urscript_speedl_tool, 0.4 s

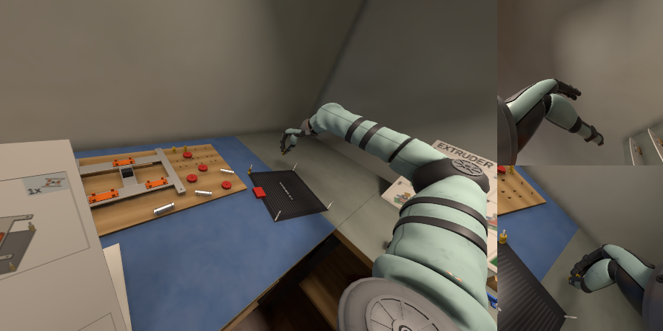R 214 285 564, 0 100 0, -51 0 86, 2, tips 14 31 104, 19 44 104, 5 48 105. L -573 23 -82, -55 71 44, 54 70 -45, 79, tips 12 7 104, 18 -85 106, 3 -85 105. Base. Head -42 20. Camera 378, 13 56 81, 97 -23 0

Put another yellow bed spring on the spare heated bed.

speedl(in_tool([-0.133, -0.075, 0.031, -0.01, 0.00, -0.03]), a=5) # right
rq_move(255) # right
set_thumb([0.000, 0.000, 0.000]) # right
set_index([0.000, 0.000, 0.000]) # right
set_middle([0.000, 0.000, 0.000]) # right
speedl(in_tool([0.001, 0.000, 0.000, 0.00, 0.00, 0.00]), a=5) # left
rq_move(4) # left
set_thumb([0.000, 0.000, 0.000]) # left
set_index([0.000, 0.000, 0.000]) # left
set_middle([0.000, 0.000, 0.000]) # left
set_base([0.000, 0.000, 0.000])
set_head([0.00, 0.00])
